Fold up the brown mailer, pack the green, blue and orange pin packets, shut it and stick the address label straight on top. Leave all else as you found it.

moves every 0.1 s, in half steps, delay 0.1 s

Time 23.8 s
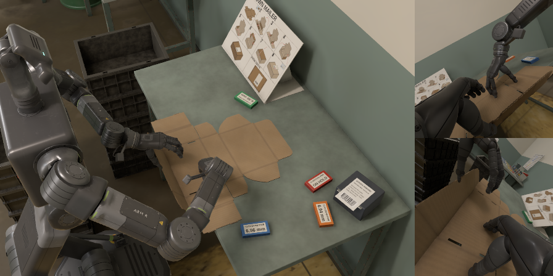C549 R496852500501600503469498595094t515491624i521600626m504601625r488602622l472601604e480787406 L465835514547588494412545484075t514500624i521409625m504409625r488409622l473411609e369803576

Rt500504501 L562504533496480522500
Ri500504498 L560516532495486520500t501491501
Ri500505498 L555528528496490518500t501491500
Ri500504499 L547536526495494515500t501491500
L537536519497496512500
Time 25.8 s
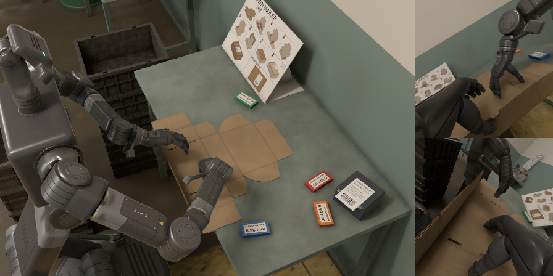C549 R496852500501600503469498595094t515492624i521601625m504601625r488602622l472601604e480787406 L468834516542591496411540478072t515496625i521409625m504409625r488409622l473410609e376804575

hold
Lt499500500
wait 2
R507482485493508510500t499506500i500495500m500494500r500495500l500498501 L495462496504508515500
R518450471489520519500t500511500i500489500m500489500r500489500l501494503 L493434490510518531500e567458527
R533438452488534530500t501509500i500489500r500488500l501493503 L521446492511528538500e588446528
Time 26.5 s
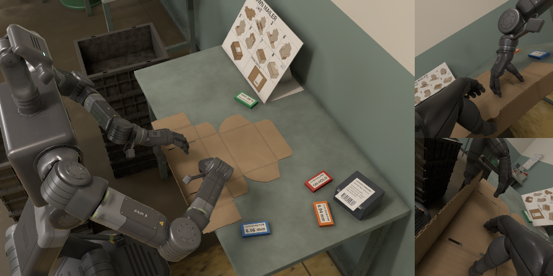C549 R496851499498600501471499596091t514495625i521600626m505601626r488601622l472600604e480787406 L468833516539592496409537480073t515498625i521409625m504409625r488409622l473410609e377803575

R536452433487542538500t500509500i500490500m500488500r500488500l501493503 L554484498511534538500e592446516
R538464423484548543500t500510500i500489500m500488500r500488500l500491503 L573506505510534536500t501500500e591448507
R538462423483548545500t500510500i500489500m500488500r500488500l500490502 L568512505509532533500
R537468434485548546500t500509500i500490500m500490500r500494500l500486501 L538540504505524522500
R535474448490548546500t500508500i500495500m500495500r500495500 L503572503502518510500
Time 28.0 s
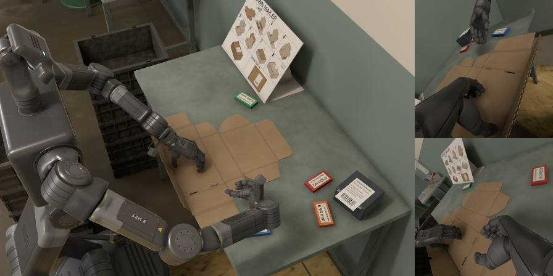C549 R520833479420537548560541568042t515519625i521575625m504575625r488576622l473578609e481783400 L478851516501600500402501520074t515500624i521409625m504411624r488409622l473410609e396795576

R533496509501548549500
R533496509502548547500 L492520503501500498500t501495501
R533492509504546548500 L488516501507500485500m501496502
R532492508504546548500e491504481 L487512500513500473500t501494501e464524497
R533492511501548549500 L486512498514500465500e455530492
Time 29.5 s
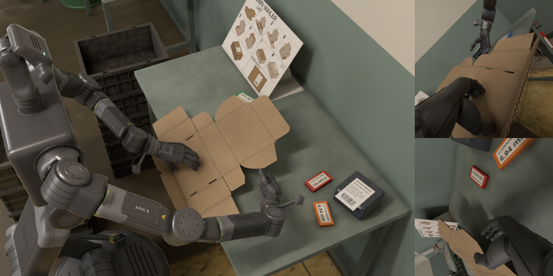C549 R546831491467488593547584528042t515518625i521575625m504575625r488576622l473578609e482786415 L476851516537592516408533523072t514497624i521412625m504407625r488409622l473409609e383804572

R487500527 Lt501498500
R482498544
R478498552501500503500 Li500499500m500501500
R477498553 Lt501498501
R477498553 Li500499500
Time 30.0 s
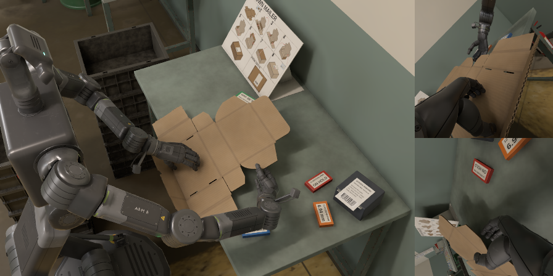C549 R543831498467487593547584528042t515518625i521575625m504575625r488576622l473578609e481787415 L476851515537592516408533523073t514498624i521411625m504409625r488409622l473409608e383804572

R480494544501500498500 L502510505498500504500
R484482521501498494500 L504512506496498509500
R489478504501496489500e502494472 L506512507492498516500
R495490496502496486500e502496486 L507514508490500522500t502497500
R498504499502494486500e498502504 L507516510487500527500
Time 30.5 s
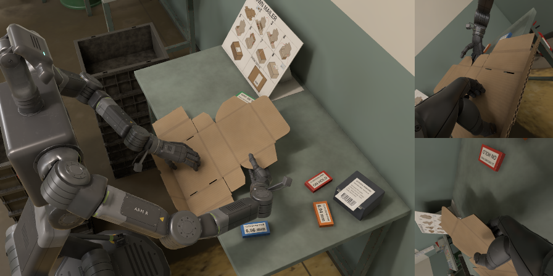C549 R538828506465488593550581529043t515518625i521576625m504575625r488576622l473578609e480788413 L476851515530595512406527522073t513498624i521410625m503409624r488409622l473409608e387802573

R498510499502494486500i500498500 L507518510488498532500
R495510497504492482500 L507520510487498533500
R489506495504490478500i500496500 L505522509489500533500
R480494491505488471500 L503522508491500529500t501497500
R466470484504486458500i499495500m499499500
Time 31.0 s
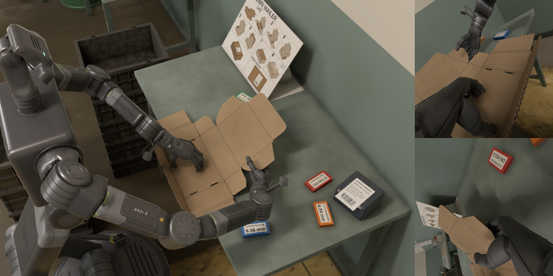C549 R537830505458491590559573535044t515518625i521578626m504576625r488576622l473578609e479790414 L478851516509600502403509521074t514499624i521411625m504410624r488409622l473409608e394797576

R451454477506484445500m499498500
R440452472504482440500i499495500
R435458470501482436500i500495499e476496414
R433466469501484436500i500495499e473492417
R430474470498488437500e466494422 L494520504500498504500
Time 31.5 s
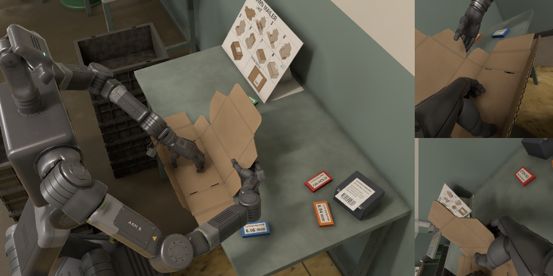C549 R524822499446512584580539546042t515518625i521576626m503575626r488576622l473578609e474791396 L478851516503600500402503521074t514499624i521411625m504410624r488409622l473409608e396795576

R430484470497490439500m501499500e460498429
R430490470498492442500e456500433
R433498473502496453500e452508442 Lt501497501
R449502481504498469500e459508461
R490500498503500495500e490504493
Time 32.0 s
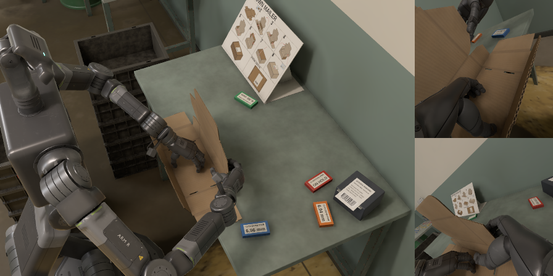C549 R506820490455541580585493552041t515518625i521574625m504575626r488576622l473578609e462791376 L478851516503600499402503520074t514499624i521411625m504410624r488409622l473409608e396795576

R520482514496500509500i500498499m500500499
R525452527484500501500i500499499
R515432529475500488500m500501500 L496520505
R503434528475504482500
R493450525479506484500i500500501
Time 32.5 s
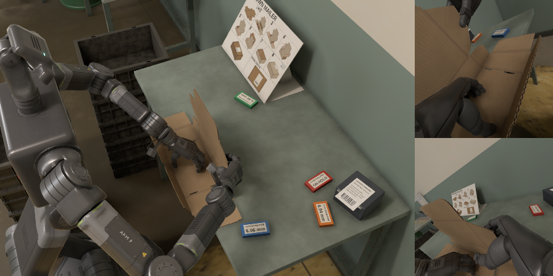C549 R508812494456549576585495552041t515518625i521573624m504575625r488576622l473578609e472780377 L478851516502600499402502520074t514499624i521411625m504410624r488409622l473409608e396795576

R488456525482504483500
R485452533477504478500i500500501
R482440544471506473500
R479430554466508469500
R478428558467506467500
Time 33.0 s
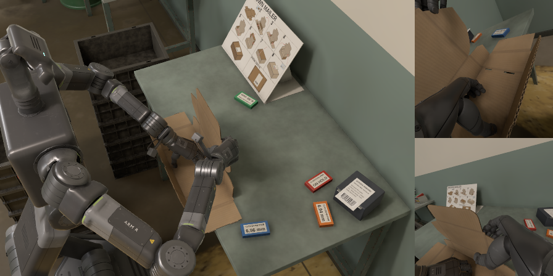C549 R505798502473573563586489550042t515518625i521575626m504575625r488576622l473578609e482769384 L478851516502600499402502520074t514499624i521411625m504410624r488409622l473409608e396795576

R473442567468504470500
R467462575469502472500
R463476584471502473500
R462482586472502474500i501500499
R470486565478502481500
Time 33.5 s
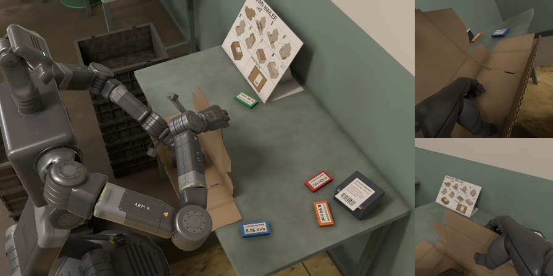C549 R499788517494590543584482551042t515518625i521575626m504575625r488576622l473578609e490766406 L478851516502600499402502520074t514499624i521411625m504410624r488409622l473409608e396795576

R486492531
R497498505
hold
hold
R502498501t500505500i499501501m500497500r500496500l500498500
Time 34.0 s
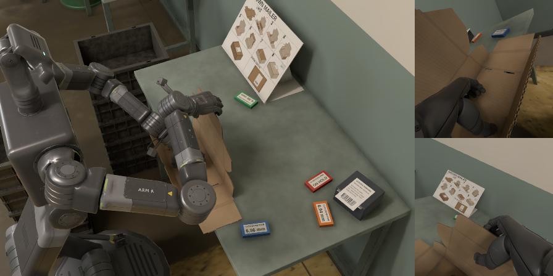C549 R495787525502594534583480552043t515518625i522576625m504575625r488576622l473578609e492764420 L478851516502600499402502521074t514499624i521411625m504410624r488409622l473409608e396795576

R503498503t500506500m500495500r500495500l500496500
R505498504t500506499m500495500r500495500
R505498504t500506500m500499500r500495500l500496500
R505498504t500505500m500501500r500495500l500496500
R505498504r500495500l500496500
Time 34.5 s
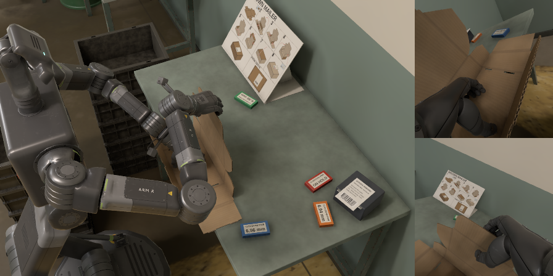C549 R496786526502594534583480552035t515525624i521577626m504572626r488570622l473574609e492764421 L478851516502600499402502521074t514499624i521411625m504410624r488409622l473409608e396795576

R505498504t500505500r500498500l500496500
R503498503t500505500r500501500l500495500
R503498503r500501500l500495500
R505498504t500505500l500495500
R505496504t500505500l500494500
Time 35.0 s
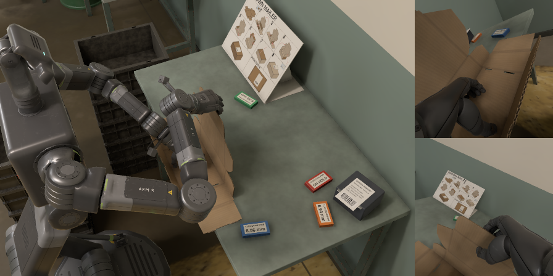C549 R497786527502594534583480552028t515532625i521577626m504573626r487569622l472566609e492764422 L478851516502600499402502521074t514499624i521411625m504410624r488409622l473409608e396795576

R505496504t500505500l500499500
Rt500505500
R504498502t500505500
R502498501t499505500
R498498499t500502500i500497500m500498500l500504500
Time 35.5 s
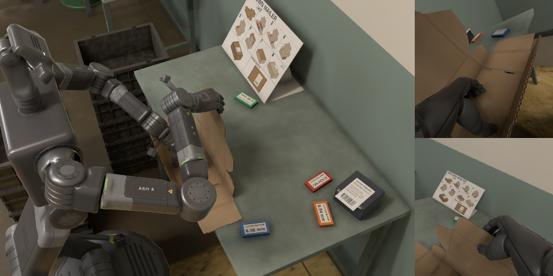C549 R498785528502594534583480552021t516539625i521577626m504573626r487568622l472565610e492763422 L478851516502600499402502521074t514499624i521411625m504410624r488409622l473409608e396795576

R496500498t500508497i500493499m500496499r500498499
R496500498t502517492i500488497m500493498r500497499
Rt503526487i500484496m500491497r500496499l501500500
Rt503522489i500486497m500493498l501498499
Rt502514492r500498500
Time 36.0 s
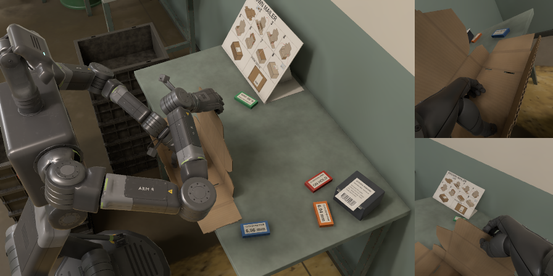C549 R497785527502594534583480552000t516554619i521568624m504566624r487565621l472569610e492763422 L478851516502600499402502521074t514499624i521411625m504410624r488409622l473409608e396795576

Rt501513493i499487497m500495499r500498500
Ri499486496r500498500
R500502500r500497499
R500508500t501514492m500495498
R500512500r500498500
R500514500498500499500
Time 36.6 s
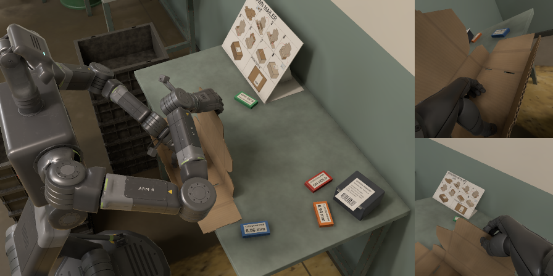C549 R497786528502594535583479552000t516555619i520568624m504565624r487563621l473567609e492764422 L478851516501600499402502520074t514499624i521411625m504410624r488409622l473409608e397795576

R500514500
Rr500501500
R498512499 Lt501496500
R500514500
Rt501513493r501498499
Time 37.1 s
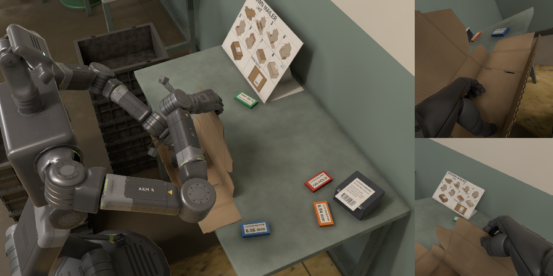C549 R497786527503594535583478552000t517555619i520568624m504565624r487564621l473567609e492764422 L478851516501600500402501520074t514499624i521410625m504410625r488409622l473409608e397795576

Lt501497501
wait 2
L495490506
R500514500 L493464515501498498500e495482520
L490456546500488496500t500497500e476476533
L479468578499476493500t500501499i500499500e448480540
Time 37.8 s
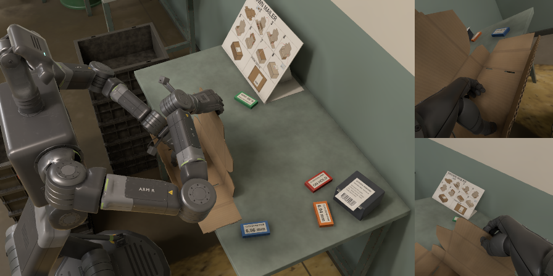C549 R497787528503594535583478552000t517555619i520568624m504566624r488563621l473567609e492765422 L477849517500600500402500520072t515496625i521410625m504409625r488409622l473409608e397793577

Rt500512494i500486496m500494499 L473482596499468493500e433484540
L481488564500478496500t500502500
R496514498
L499498502
hold
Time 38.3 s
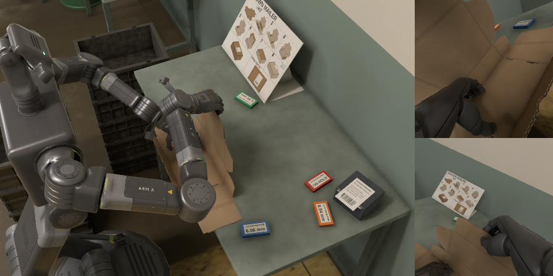C549 R497787528503594535583478552000t517555619i521568625m504566624r488563621l473567609e492764422 L473844533505600500400505503073t515497624i521409625m504409625r488409622l473409608e386790585

L500500500
L497498505500498500500
L493494519501492498500
L487492542499486497500
Rt499511494i500485496m501493497 L481490570500478496500
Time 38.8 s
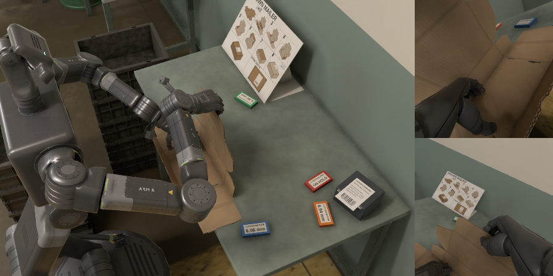C549 R497787528503594535583478552000t517556619i521568625m504566624r488563621l473567609e492764422 L473844535505600500400505500073t515497625i521409625m504409625r488409622l473409608e385789585

L475490592501476494500
L469494605501480489500
L467500610501488487500e422458534
L467502610502492486500e425454529
L478504600501494487500e442462520
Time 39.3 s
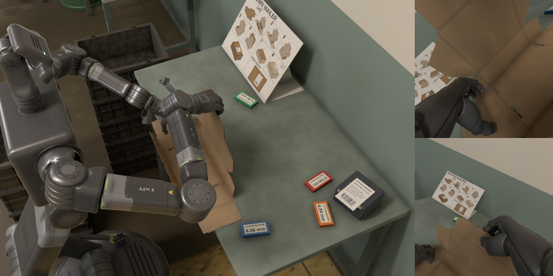C549 R497787528503594535583478552000t517556619i521568625m504565624r488563621l473567609e492765422 L466842558512599502402512484073t515497625i521409625m504409625r488409622l473409608e369783592

L513510577501504489500e482480509
L548516553502514490500e521494503
L566518539502520490500
L564516529502518490500
L545510499501514494500
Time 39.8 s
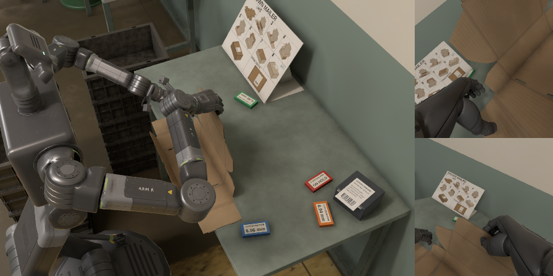C549 R497787528503594535583478552000t517555619i521568625m504565624r488563621l473567609e492764422 L472845576521598502403522490073t515497625i521409625m504409625r488409622l473409608e367778595

L525504470501512498500
L517502455500510500500
Rt499510495r499498500 L506500454499506502500
L469498457500496509500
L439494456500486515500
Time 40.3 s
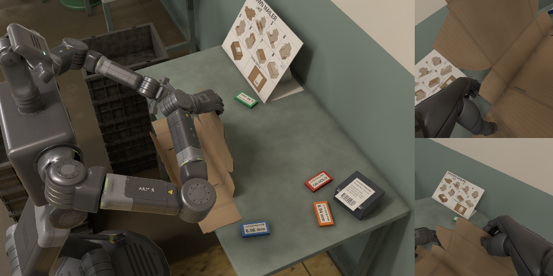C549 R497787528503594535583478552000t517555619i521568625m504565624r488563621l473567609e492764422 L479847570523597500403523500073t515497625i521409625m504409625r488409622l473409608e374780593

Rr500499500 L433492445499478517500
L448494432500476515500i500501500e492524488
Rr500501500 L473496417499476511500e517538477
L497498412499476506500i500502501
L521498413498478504500
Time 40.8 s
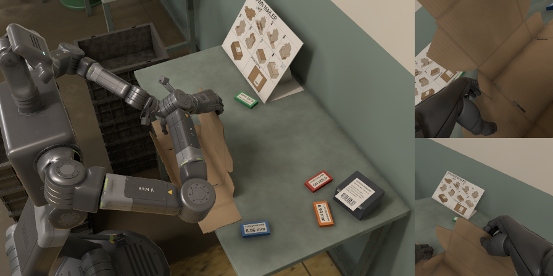C549 R497787528503594535583478552000t517555620i521568625m504565624r487563621l473567609e492764422 L466846556512599502402512483073t515497625i521409625m504409625r488409622l473409608e370785591

Rr501498499 L540498424499480502500
L554498437502484501500i501501500
L556498451502488501500
L541498473
L515498496500498500500i501499499e518498495
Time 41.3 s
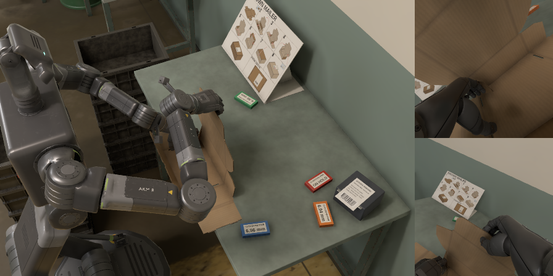C549 R497787528503594535583478552000t517555620i521568625m504565624r488563621l473567609e492764422 L475846538510599503406510467072t515497625i521411626m504409625r488409622l473409608e385798578

L477498525499502502500i500499500e478484523
L449498549499504502500e447472544
L435500569499504502500e425462553
L442498577492506498500e419450555
L468498573472514494500
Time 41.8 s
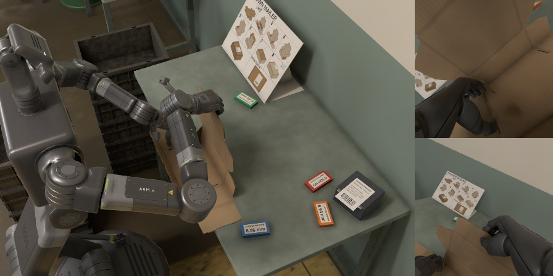C549 R497787528503594535583478552000t517555620i521568625m504565624r488563621l473567609e492765422 L470846546509600503406509468073t515497625i521410626m504410625r488409622l473409608e379794584

L494496566456518491500
L507494556452516489500
L509494546457514489500e485440533
Rt498510495 L509496537463514489500e504440529
L513496530473512492500
